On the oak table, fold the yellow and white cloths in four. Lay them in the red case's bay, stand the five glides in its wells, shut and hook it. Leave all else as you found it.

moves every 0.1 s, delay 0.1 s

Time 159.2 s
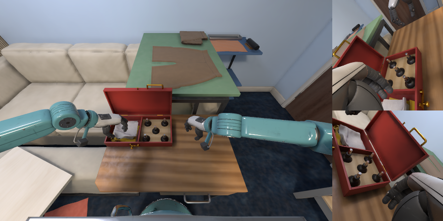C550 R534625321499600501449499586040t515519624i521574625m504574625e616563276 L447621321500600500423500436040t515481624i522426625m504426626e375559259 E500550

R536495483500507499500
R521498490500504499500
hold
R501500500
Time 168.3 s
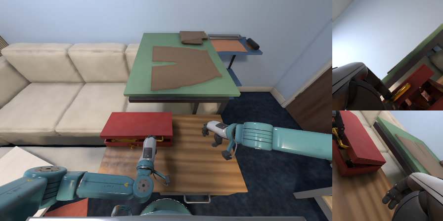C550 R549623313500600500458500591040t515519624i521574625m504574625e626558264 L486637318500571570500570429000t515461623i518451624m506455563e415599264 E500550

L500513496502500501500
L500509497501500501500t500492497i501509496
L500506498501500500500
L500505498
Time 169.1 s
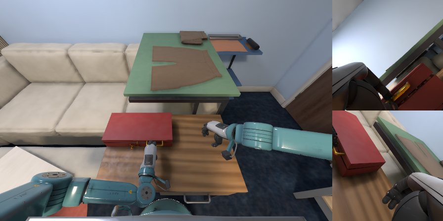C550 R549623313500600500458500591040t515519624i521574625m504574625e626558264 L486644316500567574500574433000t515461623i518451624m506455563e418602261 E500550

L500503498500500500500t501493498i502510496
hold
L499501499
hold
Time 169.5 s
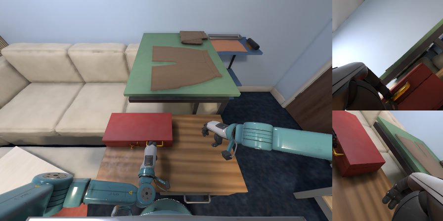C550 R549623313500600500458500591040t515519624i521574625m504574625e626558264 L486645316501566575500575434000t515461623i519451624m506455563e419602261 E500550

hold
L500501500t500494498i500509496
L500501500500500500500t500498499i500503499
L500501499t500501500i500499500
L500502498500500501500t500501500i500498500
L500503498t500502500i500499500
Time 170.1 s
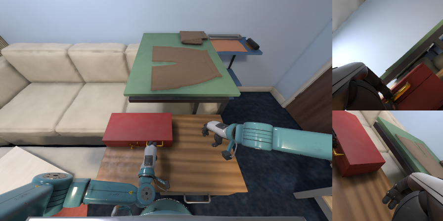C550 R549623313500600500458500591040t515519624i521574625m504574625e626558264 L486645316501566575500575434000t515462623i519449625m506455563e419602261 E500550

L500503498t500503500i500499499
L500503498t500507500i500494499m500500502
L500502497t500512501i499485500m500501506
L499495491i496483500
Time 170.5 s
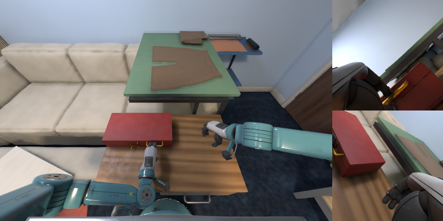C550 R549623313500600500458500591040t515519624i521574625m504574625e626558264 L486647315500566575500575434003t515467623i519443625m506455564e419603260 E500550

L498488486499501501500m500500506
L494484483496505502500i497496500m500500506e479491501
L489484483494510503500i499502500e468484505
L485488488493514505500
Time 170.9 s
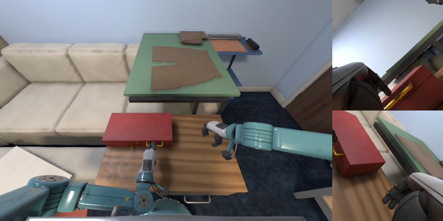C550 R549623313500600500458500591040t515519624i521574625m504574625e626558264 L484642309503569572495572431018t515475624i515428625m506456572e411599260 E500550

L484494493492516506500
L484496496492516507500m500500501
L484497497493516507500
L485497497493516508500
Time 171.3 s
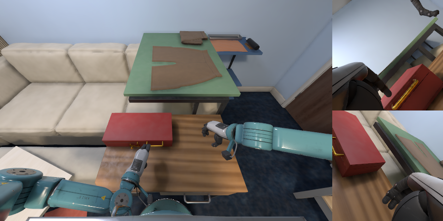C550 R549623313500600500458500591040t515519624i521574625m504574625e626558264 L478639305511577562473563427017t515476624i515431625m506456574e396588262 E500550

L485497497494516508500
L485496497495517508500e475468504
L485497496495517509500
L485497497496516509500
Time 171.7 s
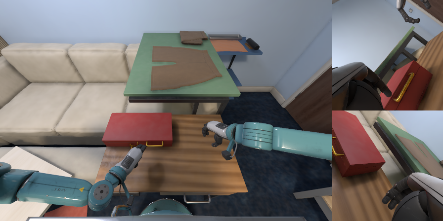C550 R549623313500600500458500591040t515519624i521574625m504574625e626558264 L473638304515583554452554431017t515476624i515431625m506457574e388579263 E500550

L486498497497516509500
L486501500499517509500
L486503503500517509500
L486505506502517509500
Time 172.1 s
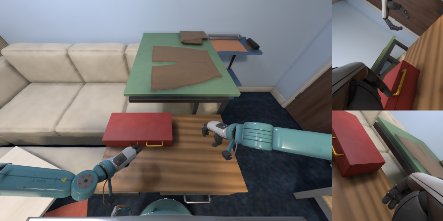C550 R549623313500600500458500591040t515519624i521574625m504574625e626558264 L467638303515587547430543443017t515476624i515431625m506457574e380568262 E500550

L486506507503517508500
L486508507504517507500e495488499
L486508507504517507500
L487507507505517507500
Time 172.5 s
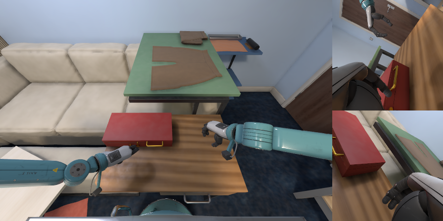C550 R549623313500600500458500591040t515519624i521574625m504574625e626558264 L461640305517587547414536464017t515476624i515431625m506457574e377561261 E500550

L487507507505517506500
L487507506505515505500e498498498
L488507505505513505500
L492504504504510503500
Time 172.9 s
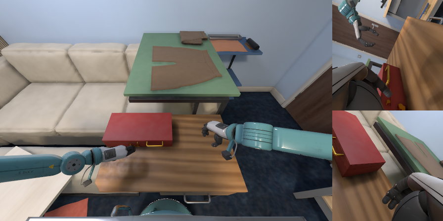C550 R549623313500600500458500591040t515519624i521574625m504574625e626558264 L455643308520585549405529488017t515476624i515431625m506457574e375560260 E500550

L494503503502507502500
L496502501501504501500
hold
hold
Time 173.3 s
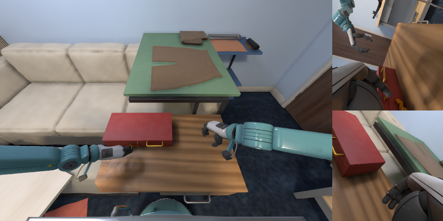C550 R549623313500600500458500591040t515519624i521574625m504574625e626558264 L453645309523584550403526500017t515476624i515431625m506457574e376556264 E500550

hold
L504508506t500495500i500503500
L507517512501500501500
L508522514i500503500
